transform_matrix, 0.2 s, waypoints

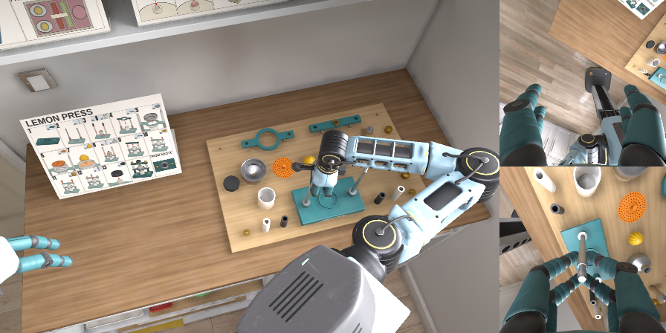R 286 -379 1046, 0 0 -100, 68 -73 0, 6, tips 18 -11 130, 19 11 131, -19 5 128, -19 -7 129. L 411 260 1468, 0 0 -100, 0 -100 0, 112, tips 19 66 131, 19 -66 131, -19 -66 131, -19 66 131. Base. Camera 98 81 2047, 33 -32 -89, -69 -72 0
right matrix: 0.734 0.679 -0.003 0.286 0.679 -0.734 0.000 -0.379 -0.002 -0.002 -1.000 1.046; gripper: 0.006; thumb: 0.018 -0.011 0.130; index: 0.019 0.011 0.131; middle: -0.019 0.005 0.128; ring: -0.019 -0.007 0.129
left matrix: 1.000 0.001 -0.001 0.411 0.001 -1.000 0.000 0.260 -0.001 0.000 -1.000 1.468; gripper: 0.112; thumb: 0.019 0.066 0.131; index: 0.019 -0.066 0.131; middle: -0.019 -0.066 0.131; ring: -0.019 0.066 0.131
base: 0.000 0.000 0.000

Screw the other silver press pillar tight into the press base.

right matrix: 1.000 0.005 -0.001 0.282 0.005 -1.000 -0.001 -0.366 -0.001 0.001 -1.000 1.046; gripper: 0.000; thumb: 0.019 0.001 0.125; index: 0.019 -0.008 0.121; middle: -0.019 -0.008 0.122; ring: -0.019 0.006 0.122
left matrix: 1.000 0.001 -0.001 0.412 0.001 -1.000 0.000 0.260 -0.001 0.000 -1.000 1.467
